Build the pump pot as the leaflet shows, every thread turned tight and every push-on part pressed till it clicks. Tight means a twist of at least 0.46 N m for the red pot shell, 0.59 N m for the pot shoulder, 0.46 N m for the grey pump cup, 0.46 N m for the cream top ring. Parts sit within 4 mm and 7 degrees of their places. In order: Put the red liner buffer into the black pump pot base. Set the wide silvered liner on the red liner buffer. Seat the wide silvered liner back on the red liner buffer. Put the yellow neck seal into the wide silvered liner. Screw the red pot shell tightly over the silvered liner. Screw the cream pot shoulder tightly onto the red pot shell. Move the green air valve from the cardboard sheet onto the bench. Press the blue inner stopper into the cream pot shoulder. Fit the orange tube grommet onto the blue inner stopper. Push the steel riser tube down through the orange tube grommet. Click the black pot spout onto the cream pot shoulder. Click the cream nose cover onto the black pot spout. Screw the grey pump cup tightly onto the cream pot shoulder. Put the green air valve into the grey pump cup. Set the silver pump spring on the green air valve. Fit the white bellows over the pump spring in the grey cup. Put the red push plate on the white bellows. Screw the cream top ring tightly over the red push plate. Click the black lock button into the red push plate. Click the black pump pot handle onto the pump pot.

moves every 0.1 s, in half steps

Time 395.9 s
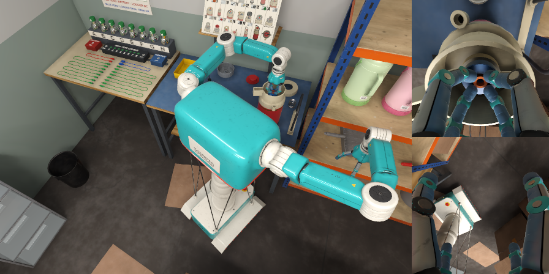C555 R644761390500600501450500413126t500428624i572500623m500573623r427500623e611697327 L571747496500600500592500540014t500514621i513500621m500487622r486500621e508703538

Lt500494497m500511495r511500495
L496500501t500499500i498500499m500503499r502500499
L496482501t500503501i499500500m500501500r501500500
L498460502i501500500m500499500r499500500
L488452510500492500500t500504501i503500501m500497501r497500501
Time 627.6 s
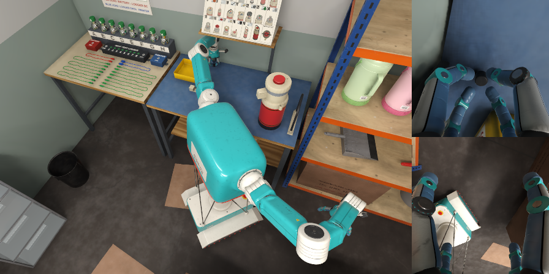C555 R620799338501600500422501437126t500428624i572500623m500573623r427500623e563716303 L494809631500600501567501425023t500518622i518500622m500482622r482500622e469738568

L497522506t500494498i493500497m500508497r507500497
Lt500489494i484500492m500516492r516500492
Lt500499500i498500500m500502500r502500500
Lt500495498i492500497m500508497r508500497
Lt500487493i482500489m500518489r518500489
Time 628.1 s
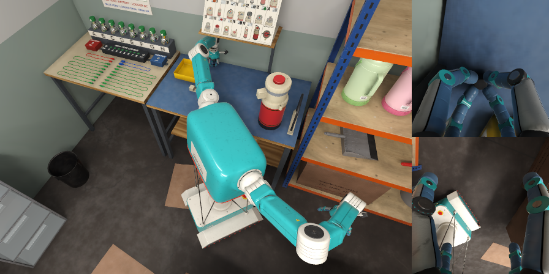C555 R620799338501600500422501437126t500428624i572500623m500573623r427500623e563716303 L494811631500600500565501424013t500514621i513500620m500488620r487500620e470739568

Lt500483490i476500484m500523484r524500484
Lt500484490
Li478500485r522500485
hold
hold
L503496496
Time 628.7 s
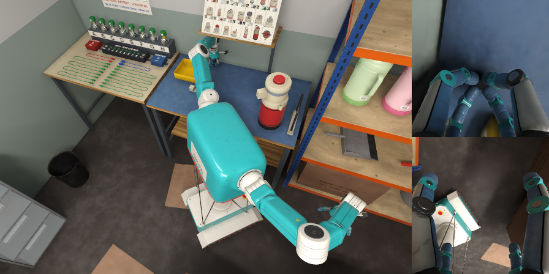C555 R620799338501600500422501437126t500428624i572500623m500573623r427500623e563716303 L494811630499600500565501424010t500512620i512500620m500489620r488500620e470739568

L509488483
L519490465
L527498450498500498500
L531502443
L531504441
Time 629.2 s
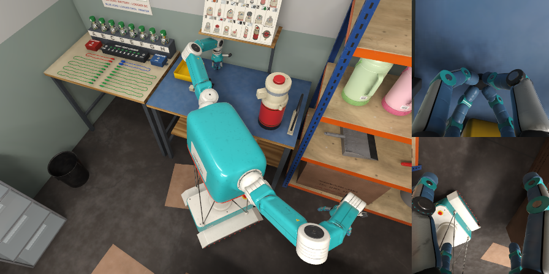C555 R620799338501600500422501437126t500428624i572500623m500573623r427500623e563716303 L501808618500600501565500424010t500512621i512500620m500489620r488500620e460734565

L529504440
L529504440
L529504440
L531504441
L531504441
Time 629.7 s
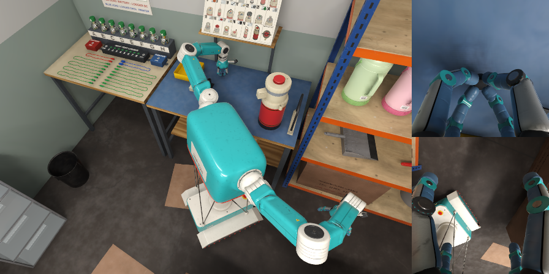C555 R620799338501600500422501437126t500428624i572500623m500573623r427500623e563716303 L509808601500600501565501424010t500512621i512500620m500489620r488500620e453732562

L529504440
L529504440
L529504440
L529502442498502502500
L529502440
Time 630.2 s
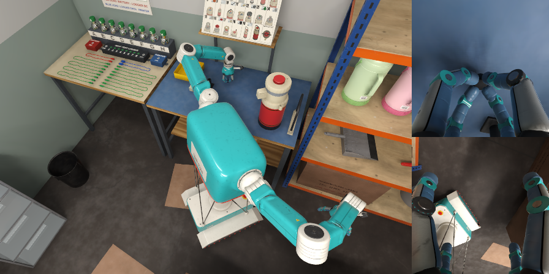C555 R620799338501600500422501437126t500428624i572500623m500573623r427500623e563716303 L518808584500600501565501424010t500512621i512500620m500489620r488500620e452732561

L529504440498500500500
L529504440
L529502440
L529502440
L531500441498504500500m500521486
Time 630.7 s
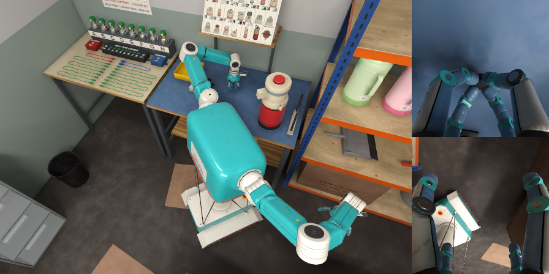C555 R620799338501600500422501437126t500428624i572500623m500573623r427500623e563716303 L526808567500600500565500424010t500512621i512500620m500489620r488500620e456732563

L535494439498510500500
L549478434500522500500e553488512
L562466428500532500500e575478512
L570468427500542500500
L566482431498546500500
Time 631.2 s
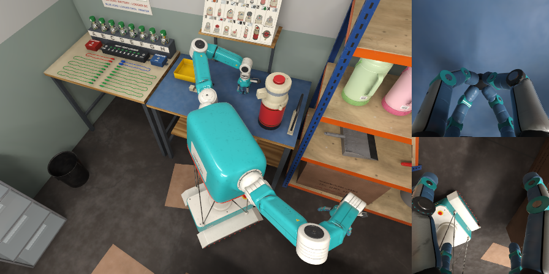C555 R620799338501600500422501437126t500428624i572500623m500573623r427500623e563716303 L542801548500600501541501409010t500512620i512500620m500489620r488500620e470729566

L555492445498540500500
L539498462498528500500
L519502483498516500500
L505502497
L500502502
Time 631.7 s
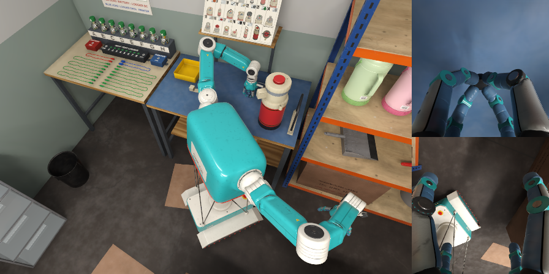C555 R620799338501600500422501437126t500428624i572500623m500573623r427500623e563716303 L549800540500600500524500403010t500512620i512500620m500489620r488500620e482727566

hold
hold
R499496504 L498496502
R499486504e501498494 L498488502e512490500
R499476504e502490490 L500478502500500498500e512484500
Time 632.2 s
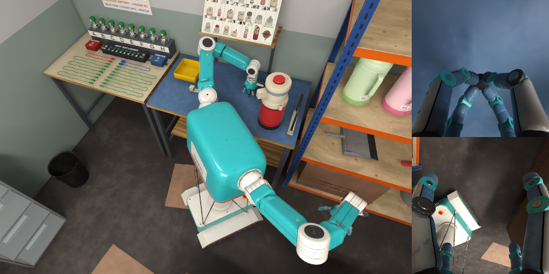C555 R620796338501600500422501437126t500428624i572500623m500573623r427500623e563715302 L549798540500600500524500403010t500512620i512500620m500489620r488500620e481727566

R497470504e502484488 L499472504e514476501
R498464502e500480488 L497466504e514470501
R499456504500500498500e498478487 L498458502e514466501
R499450504e498474489 L500450502e514464499
R499448504e499472492 L500448502e514464499
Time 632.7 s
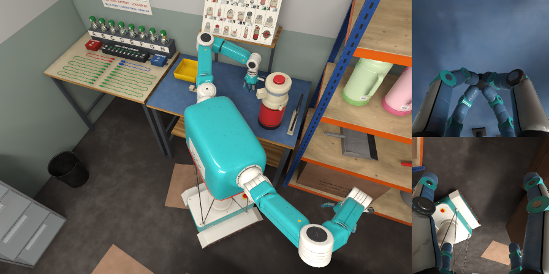C555 R620784338502600501422502437126t500428624i572500623m500573623r427500623e562708300 L549786540501600500524500403010t500512620i512500620m500489620r488500620e480719566

R499452504e499474492 L498454502e514464499
R501460504e502478490 L498462502e516464499
R501462504e504480491 L500464502e518464499
R499460504e502476490 L500462502e518462499
R499458506e501474492 L498460502e516460499
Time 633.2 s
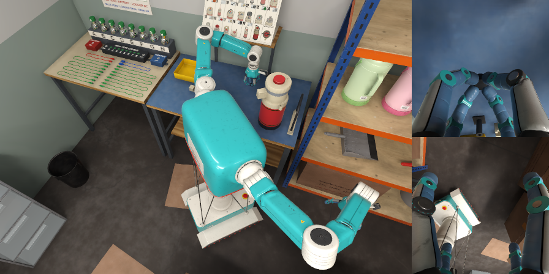C555 R620772338501600501422501437126t500428624i572500623m500573623r427500623e562701297 L549774540501600500524500403010t500512620i512500620m500489620r488500620e479710566

R499458504e501472494 L498458502502500500500e516460499
R499462504e501474494 L498462502e518464499
R499458504e499472494 L500460502e516464499
R499460506e499472494 L499462504i478501485m500520487r522501485e516464499
R499462506e501470496 L498464502e516464499
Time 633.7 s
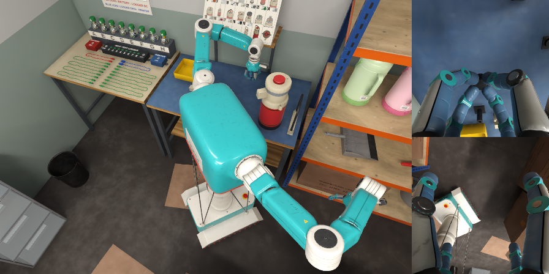C555 R620761338501600500423501437126t500428624i572500623m500573623r427500623e563694296 L549763540500600501524501403010t500512620i512500620m500489620r488500620e479700566

R499464504e501470496 L498466502e518466499
R501462504e499470496 L500464502e518466499
R499464504e498470498 L499466504i478501485r522501485e518468499
R499468504e496472497 L498470502i478501485r522501485e518472501
R499470504e498474498 L498472502i478501485r522501484e518474499
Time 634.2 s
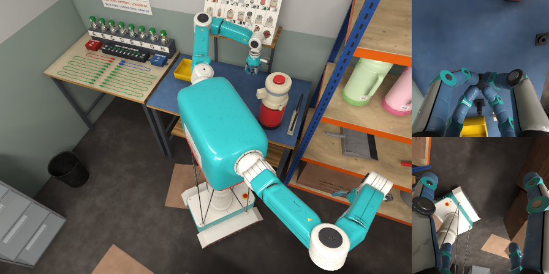C555 R620752338501600500423501437126t500428624i572500623m500573623r427500623e563687295 L549753540500600501524501403010t500512620i512500620m500489620r488500620e479692566

R497470504e499472496 L498470502e518474499
R497464506e499466496 L498466502e520468500
R499458506e500460498 L500462502e520464500
R501456506e500458500 L500458502e520462500
R501458506e498458500 L497460504e518464499
